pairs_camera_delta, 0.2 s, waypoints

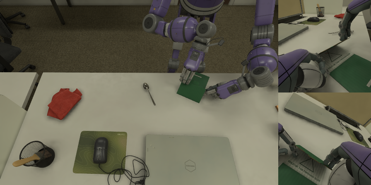R 255 -86 816, 1 52 86, -48 75 -45, 76, tips 15 1 124, 21 92 125, 4 92 125, -12 92 122. L 367 -10 838, -30 9 95, 81 -50 30, 0, tips 33 -78 94, 29 -110 121, 6 -40 64, -10 -38 59. Base. Camera 718, -1 -52 -86

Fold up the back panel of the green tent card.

R: position x=+2 y=-3 z=+4 rotation rx=+0.2 ry=+0.0 rz=+0.0 grip=-1 index index_x=+0 index_y=+0 index_z=+0 middle middle_x=+0 middle_y=-1 middle_z=+0 ring ring_x=+0 ring_y=+0 ring_z=+0 | L: position x=+1 y=+2 z=+4 rotation rx=+0.6 ry=+1.0 rz=-0.7 thumb thumb_x=+0 thumb_y=+0 thumb_z=+1 index index_x=-5 index_y=+3 index_z=+1 middle middle_x=+0 middle_y=+0 middle_z=+0 ring ring_x=+0 ring_y=+1 ring_z=+1 | base forward=+0 left=+0 turn_left=+0.0
